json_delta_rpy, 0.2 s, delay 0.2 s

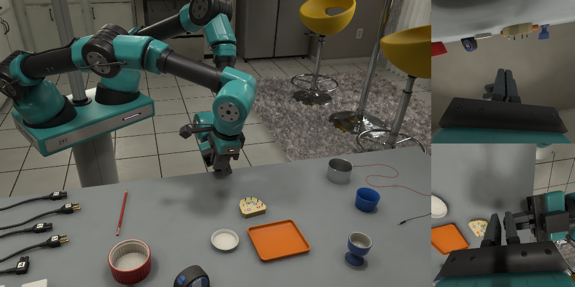R 765 23 920, -22 0 -97, -86 47 19, 12. L 761 52 884, 88 -43 -18, 47 82 32, 1. Camera 1306 -514 1451, -61 59 -53, 69 72 1

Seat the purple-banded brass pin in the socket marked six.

{"right": {"position": {"x": -0.1, "y": 0.3, "z": 0.4}, "rotation": {"roll": -0.2, "pitch": 0.0, "yaw": 0.0}, "grip": 0.00}, "left": {"grip": 0.00}}
